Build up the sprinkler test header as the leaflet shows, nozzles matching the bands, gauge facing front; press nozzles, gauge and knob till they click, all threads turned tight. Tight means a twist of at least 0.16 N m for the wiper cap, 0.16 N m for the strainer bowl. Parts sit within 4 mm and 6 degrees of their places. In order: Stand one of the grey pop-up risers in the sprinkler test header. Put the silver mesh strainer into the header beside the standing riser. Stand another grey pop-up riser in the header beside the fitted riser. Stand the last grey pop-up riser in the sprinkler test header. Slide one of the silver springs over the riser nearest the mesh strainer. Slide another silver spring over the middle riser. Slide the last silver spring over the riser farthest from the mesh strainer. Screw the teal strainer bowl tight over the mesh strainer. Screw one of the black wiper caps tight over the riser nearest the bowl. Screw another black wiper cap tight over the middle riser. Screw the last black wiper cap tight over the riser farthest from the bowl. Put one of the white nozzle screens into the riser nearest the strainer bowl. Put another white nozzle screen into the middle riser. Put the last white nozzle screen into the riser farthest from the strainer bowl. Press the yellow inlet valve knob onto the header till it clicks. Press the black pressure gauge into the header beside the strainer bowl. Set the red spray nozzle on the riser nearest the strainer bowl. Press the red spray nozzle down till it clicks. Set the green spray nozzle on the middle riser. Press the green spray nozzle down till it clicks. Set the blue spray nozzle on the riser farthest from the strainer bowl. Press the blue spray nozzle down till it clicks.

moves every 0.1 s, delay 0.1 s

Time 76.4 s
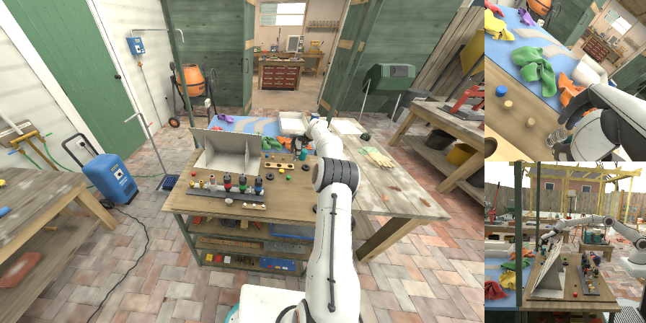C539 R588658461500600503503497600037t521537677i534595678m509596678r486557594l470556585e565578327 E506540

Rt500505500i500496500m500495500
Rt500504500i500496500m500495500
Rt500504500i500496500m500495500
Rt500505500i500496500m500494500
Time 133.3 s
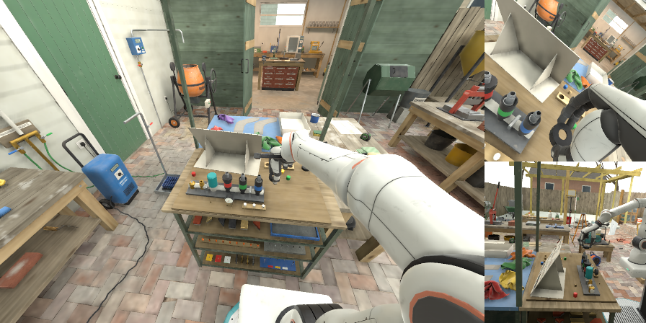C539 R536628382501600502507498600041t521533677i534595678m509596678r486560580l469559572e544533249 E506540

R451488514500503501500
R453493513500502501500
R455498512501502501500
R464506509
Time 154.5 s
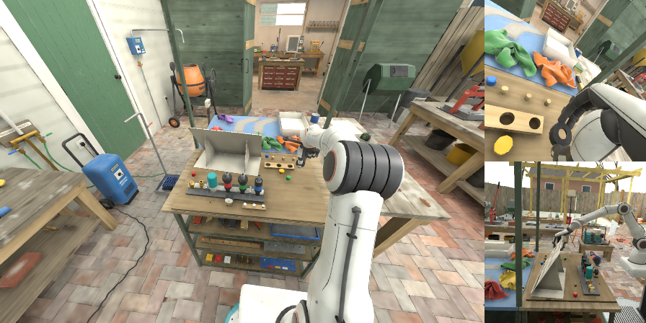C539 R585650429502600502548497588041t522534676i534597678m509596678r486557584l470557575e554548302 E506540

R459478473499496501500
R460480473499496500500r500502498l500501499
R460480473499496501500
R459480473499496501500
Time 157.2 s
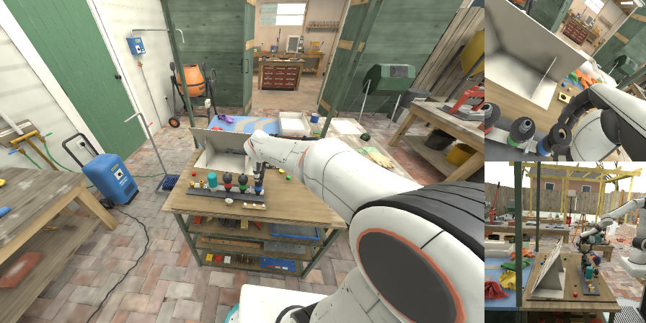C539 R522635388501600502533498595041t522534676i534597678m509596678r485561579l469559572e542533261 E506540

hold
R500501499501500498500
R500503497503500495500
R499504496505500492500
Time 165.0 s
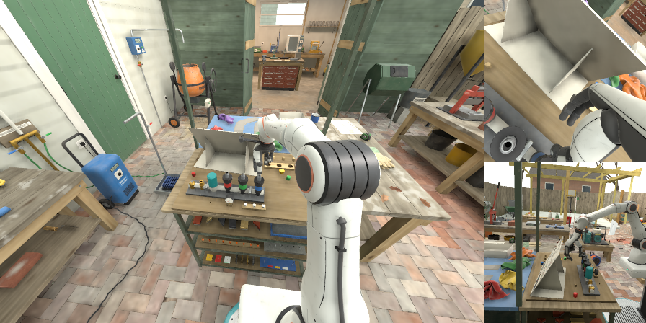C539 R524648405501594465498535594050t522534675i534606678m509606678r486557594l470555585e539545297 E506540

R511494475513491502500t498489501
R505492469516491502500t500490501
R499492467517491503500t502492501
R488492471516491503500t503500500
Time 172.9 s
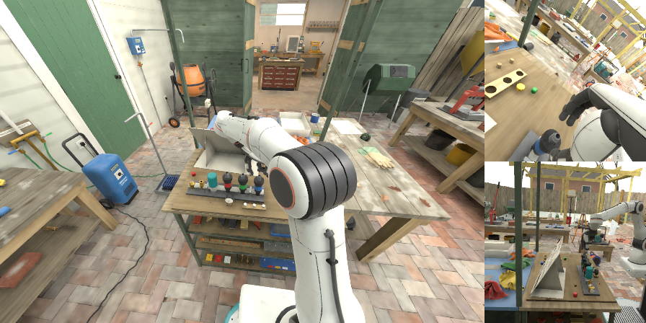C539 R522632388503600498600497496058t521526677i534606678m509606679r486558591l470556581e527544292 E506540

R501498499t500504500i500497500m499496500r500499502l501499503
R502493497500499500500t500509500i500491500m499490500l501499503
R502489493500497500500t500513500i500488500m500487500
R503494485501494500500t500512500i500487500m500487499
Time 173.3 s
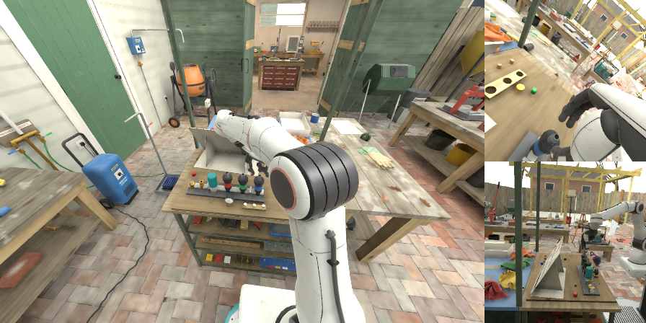C539 R523630387503600498600497498045t521533677i534600678m509599679r486557594l470555584e527543292 E506540

R504504478501492500500t500511500i500493500m500493499
R503514473501488500500t500504500i500494500m500495500
R501521472501484500500t500504500
R498526472501483499500t500503498i499496499m500497499l500500499
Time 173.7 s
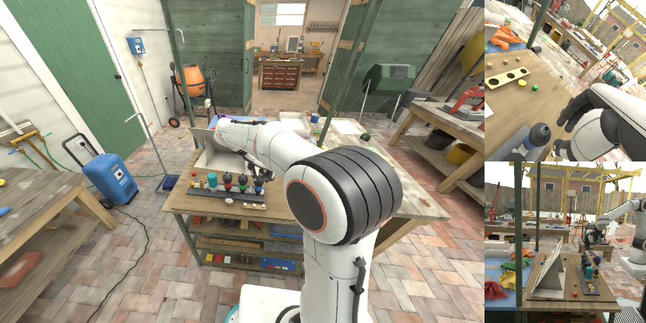C539 R524634378503600499599497513023t521544677i534589678m509588678r486557594l470555585e531538281 E506540

R494527475500483499500t500502500i500499500m500499500l501500500
R488528480500483500500l501500500
R485529486501484500500l500500501
R486528492501487500500
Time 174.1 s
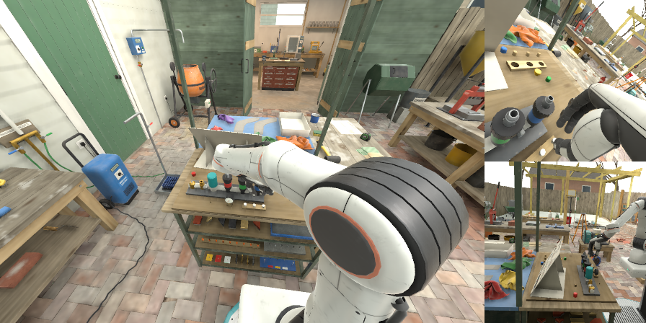C539 R520646369504600501592496539020t521546677i534587678m509587678r486557594l470555584e534535271 E506540

R489525497500490500500
R494519499500494500500
R498512500
hold
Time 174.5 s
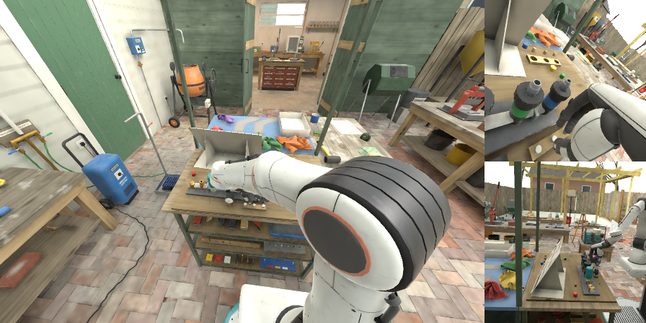C539 R515657367505600502586495551020t521546677i534587678m509587678r486557594l470555585e532535272 E506540

R501500499500500501500
R501499499
hold
R501500500
R502505499
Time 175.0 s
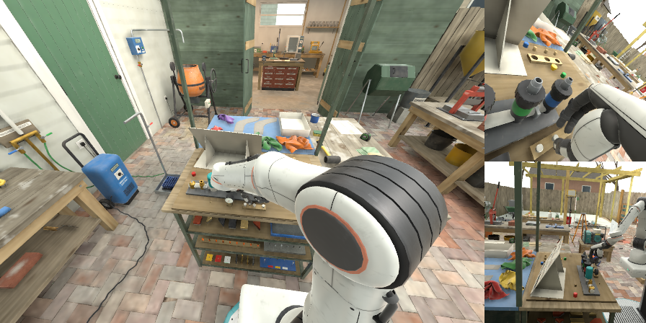C539 R515657367504600502586495551020t521546677i534587678m509587678r486557594l470555585e532535272 E506540

R502511499500499500500
R502515499
R502515500
R502512499
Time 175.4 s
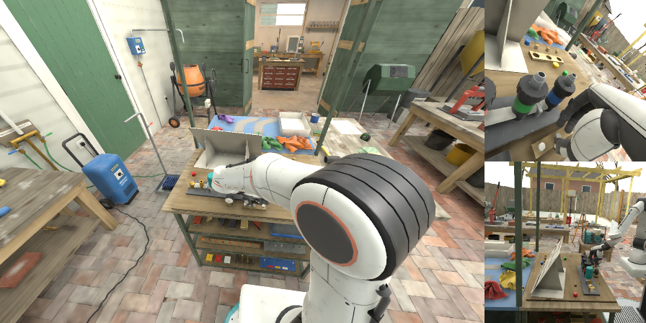C539 R516662367504600502586495551020t521546677i534587678m509587678r486557594l470555585e531536274 E506540

R501507499
R500503499
hold
Rt500499500
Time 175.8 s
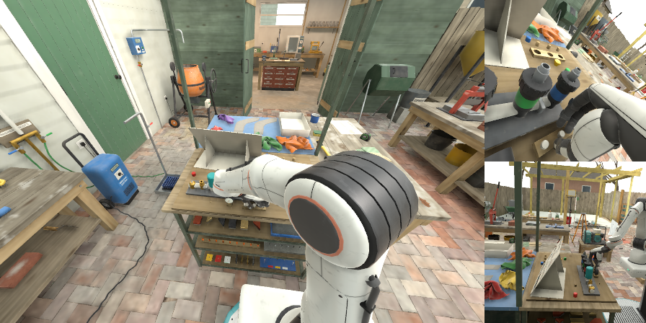C539 R516665367504600502586496551019t521547677i534587678m509587678r486557594l470555585e530537276 E506540

hold
Rt500503500i500496500m500496500
Rt500505500i500494500m500494500
R501502499i500494500m500494500
Rt501506500i500494500m500494500
Rt501506500i500494500m500494500
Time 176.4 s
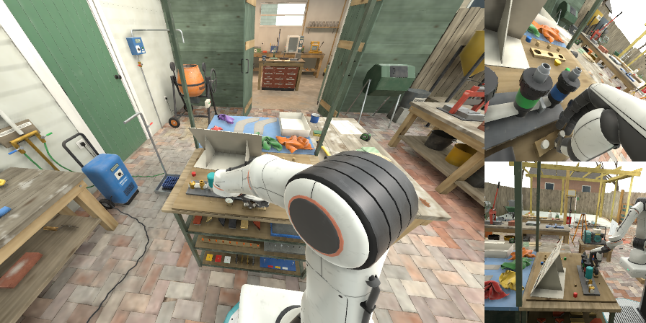C539 R516665367504600502586496551011t521549677i534582678m509582678r486557594l470555585e530537276 E506540

Rt501506500i499493500m500494500
Rt501504499i499498499m500498499
R502503500t501507498i499498499m500498498r500501499l500500498
R502502500t501511496i499497498m500496497r500500496l501500496
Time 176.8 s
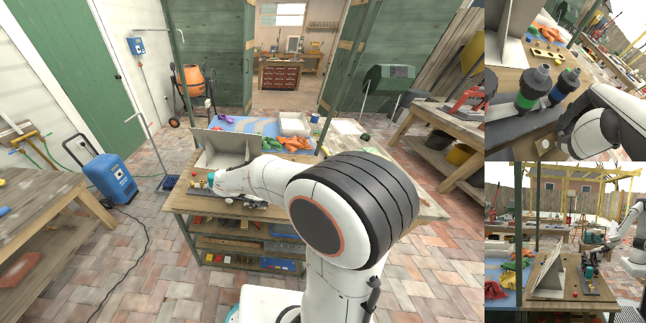C539 R516665367503600502586496551005t521550678i534577679m509577679r486557594l470555585e530537276 E506540

R502495500t501513496i499496498l501501496
R501486499r500500496l501501496
R498475497i499495498m499495498r499500496l501501496
R494468497501498500500m499495497r499500496
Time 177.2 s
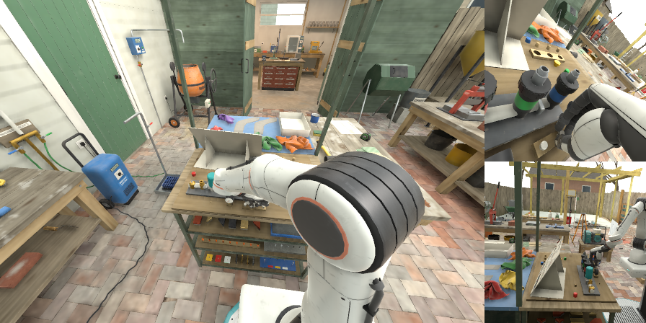C539 R516663367504600502586496551003t521553677i534578678m509577678r486557589l470556581e531536275 E506540

R485465499500496500500t501510497r500501496l500501497
R476463503500494500500r500501496l500501497
R470463510500493500500
R469464517499492500500i498494498m500497499r500501496l500501497
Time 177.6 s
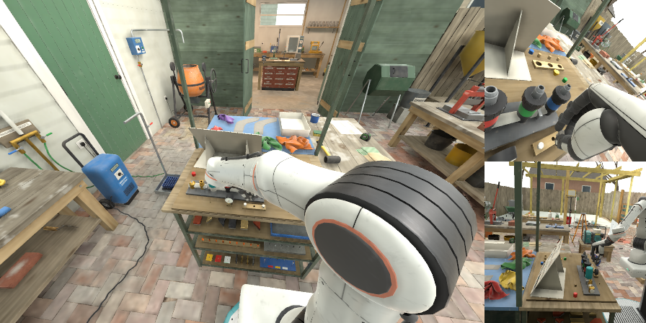C539 R509648367504600503583495556002t521553677i534578678m508576677r486557584l470558576e534534268 E506540

R469466523499491500500
R470467526500491500500
R472468529501491501500t500510497m500497499r499502499l500501499
R473470530500492501500
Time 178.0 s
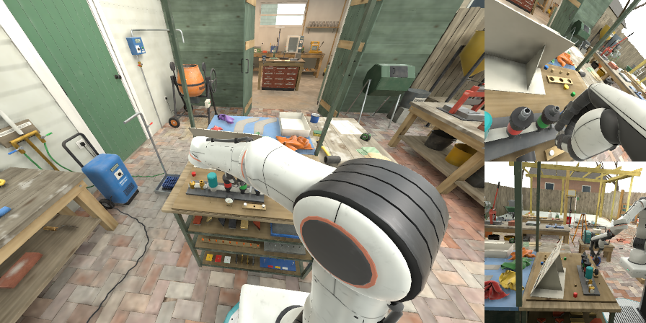C539 R496633377504600503575495566002t521553677i534578678m508576677r486558581l469559573e530535271 E506540

R478477528500493501500
R482485525501495501500r500502499
R487493520
R492502513501498501500
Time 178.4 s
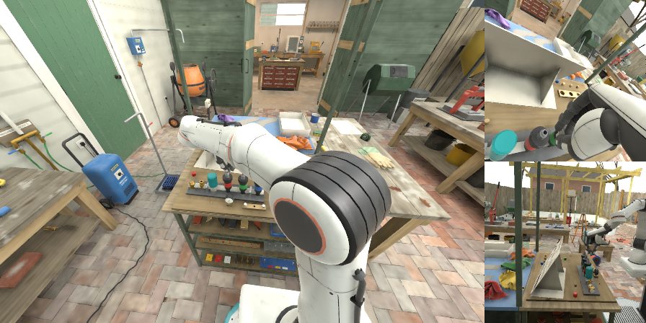C539 R485623389504600503568496573002t521554677i534578678m508576677r486560580l469560573e525538278 E506540

R497508506
R500508502
R501505499501500500500
hold
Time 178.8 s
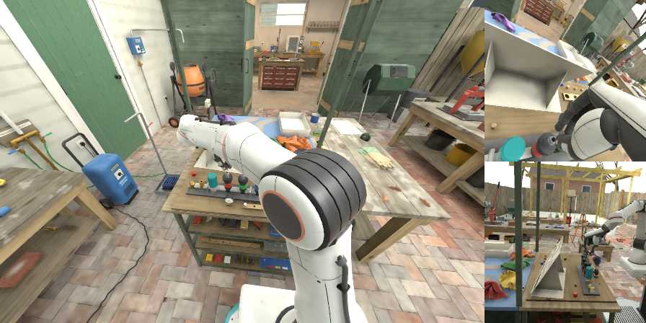C539 R482626393503600503567496574002t521554677i534578678m508576677r486561579l469560573e523540281 E506540

hold
hold
hold
R500501499501500501500
R500503498
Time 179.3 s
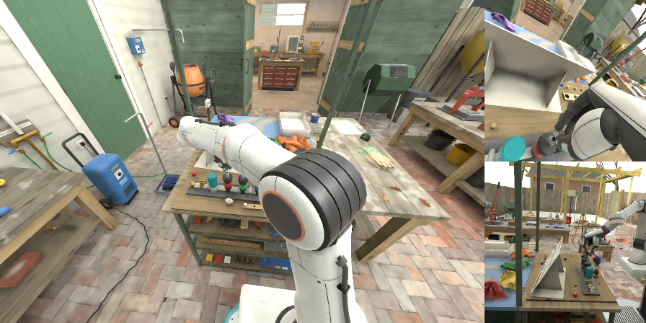C539 R483626393503600503567495574002t521554677i534578678m508576677r486561579l469560573e523540281 E506540

R500504498
R501504498500500501500
R501504499
R501503499
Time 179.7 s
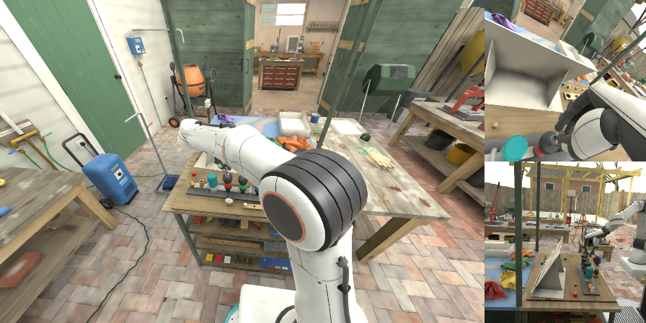C539 R482628392502600504567495574002t521554677i534578678m508576677r486561579l469560573e523540281 E506540

R501504499
R501499499m500498500
hold
hold
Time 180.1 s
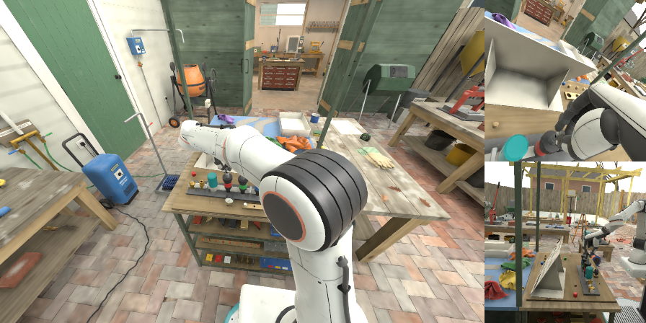C539 R482629393502600504567496574002t521554677i534578678m508576677r486561579l469560573e523540281 E506540

hold
hold
hold
R501498499
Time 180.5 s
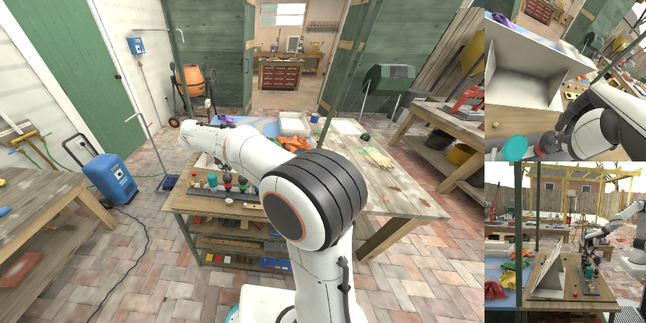C539 R482629393502600504567496574002t520554677i534578678m508576678r486561579l469560573e523540281 E506540

R501497499
R501497499
hold
hold
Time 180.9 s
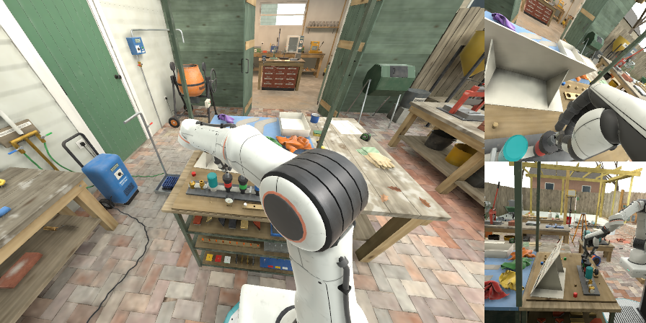C539 R482628392502600504567496574002t520554677i534578678m508577678r486561579l469560573e523540281 E506540

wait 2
R501501500
R501502500
R501503500
R501499499
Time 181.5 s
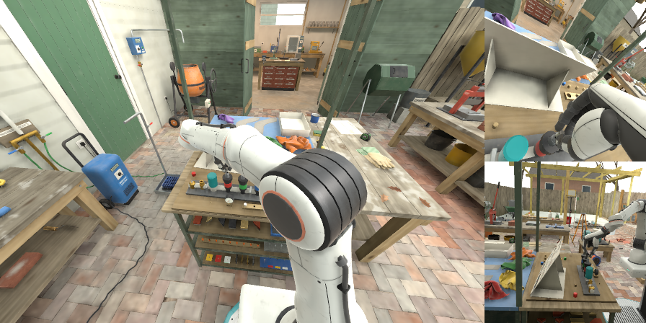C539 R482629393502600504567496574002t520554677i534578678m508577678r486561579l469560573e523540281 E506540

hold
hold
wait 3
R501498499
R501497499
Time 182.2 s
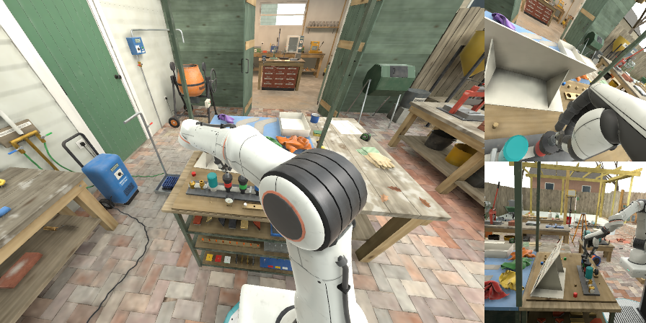C539 R482628393502600504567496574002t520554677i534578678m508577678r486561579l469560573e523540281 E506540

R501497499
R501498499500500499500
hold
R500499500500500500500
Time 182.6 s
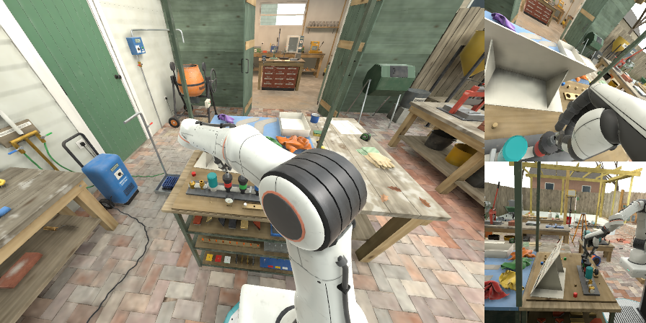C539 R482628393503600504567495574002t520554677i534578678m508577678r486561579l469560573e523540281 E506540

hold
R500499498500500501500
R500501497
R500502498500500501500
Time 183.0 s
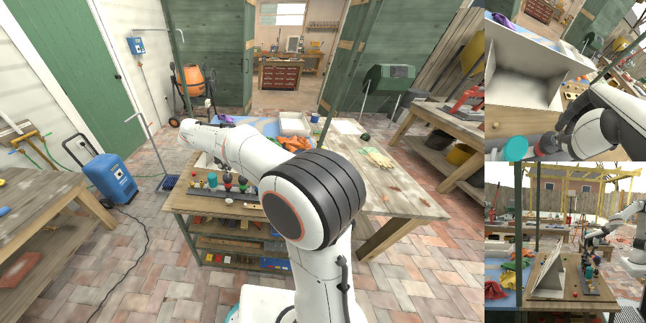C539 R482628393502600504567496574002t520554677i534578678m508577678r486561579l469560573e523540281 E506540

R500503498
R501499499
hold
hold
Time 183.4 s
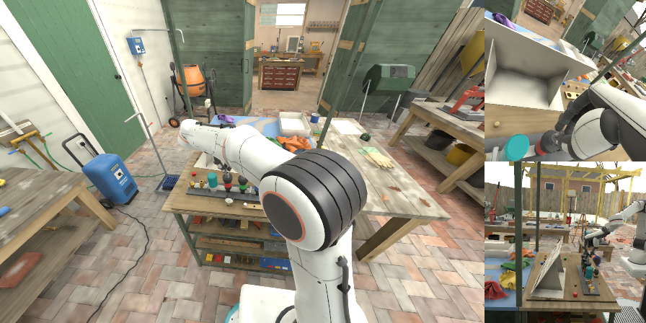C539 R482628392501600504567496574002t520554677i534578678m508577678r486561579l469560573e523540281 E506540

hold
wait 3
R501498499
R501497499
R501497499
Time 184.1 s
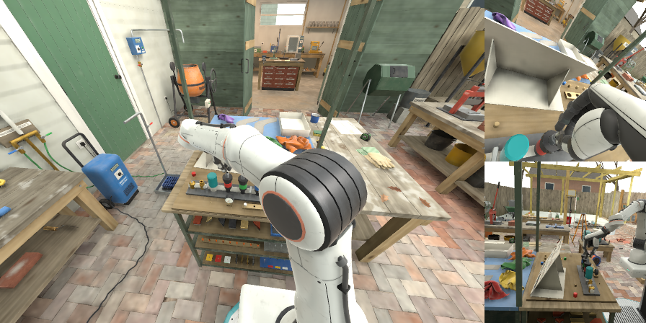C539 R482628392501600504567496574002t520554677i534578678m508577678r486561579l469560573e523540281 E506540

Rt500509497m500497498
hold
hold
hold
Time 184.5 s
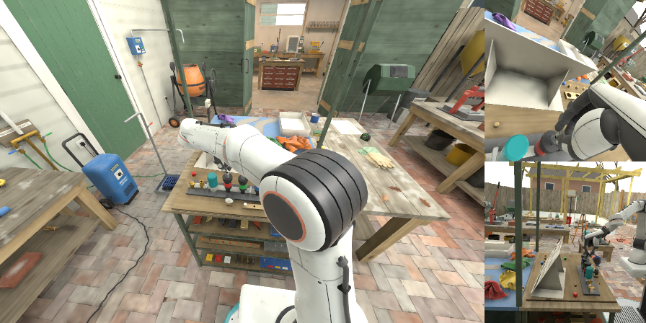C539 R482628392501600504567496574002t520554676i534578678m508577678r486561579l469560573e523540281 E506540

R503499499
R504499499
R504500499
R503501499
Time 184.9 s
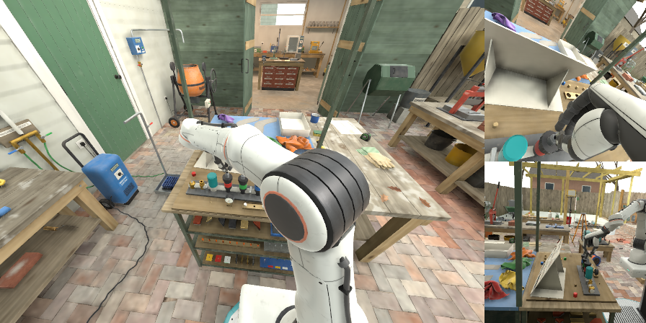C539 R482628392501600504567496574002t520554676i534578678m508577677r486561579l469560573e523540281 E506540

R502502499
R501503499
R501499499
hold
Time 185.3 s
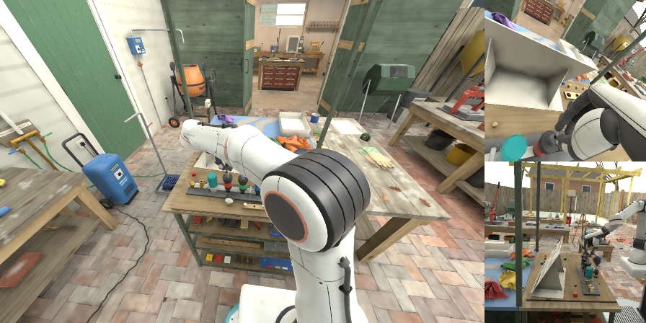C539 R483629392501600504567496574002t520554676i534578678m508576677r486561579l469560573e523540281 E506540

hold
hold
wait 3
R501498499t501509497i498493497
R501497499
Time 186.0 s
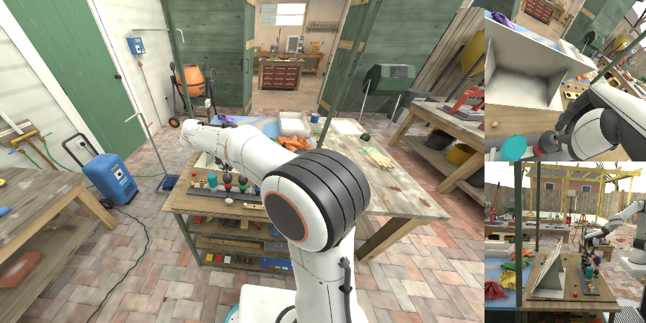C539 R483629392501600504567496574002t520554676i534578678m508576677r486561579l469560573e524540281 E506540

R501497499t502510497i499495498m500496498
hold
hold
hold
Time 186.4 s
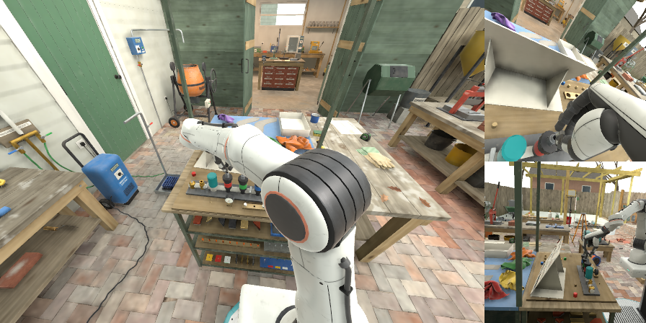C539 R483628392501600504567496574002t520554676i534578678m508576677r486561579l469560573e524539281 E506540

R499499500499500499500
R498500501
R498502501
R500502500
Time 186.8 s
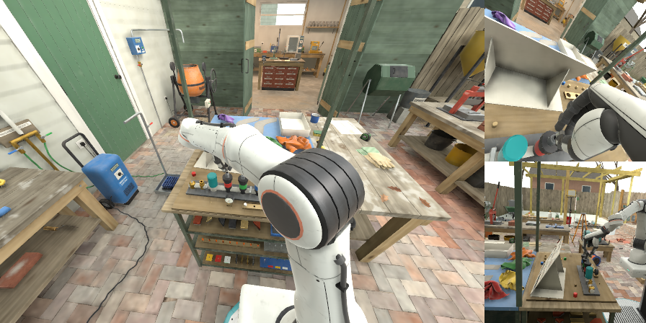C539 R482628393503600503567496574002t521554676i534578678m508576677r486561579l469560573e523540282 E506540

R501502499
R501499499
hold
hold
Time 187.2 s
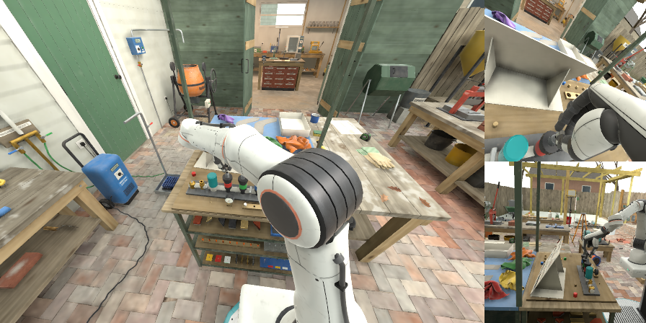C539 R482629393502600503567496574002t521554676i534578678m508576677r486561579l469560573e522540282 E506540

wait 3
R501498499
R501496499
hold
hold
